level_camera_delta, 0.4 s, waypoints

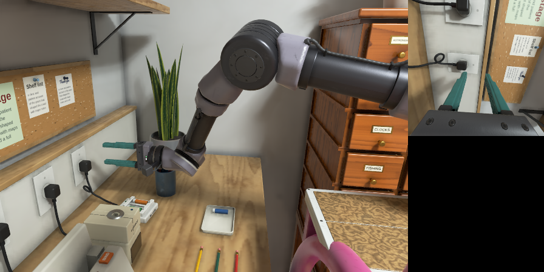R -286 331 813, -99 1 16, 0 -100 1, 43. Camera 508, 0 32 95, 100 -1 0

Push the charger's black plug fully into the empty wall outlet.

R509486499500500500500
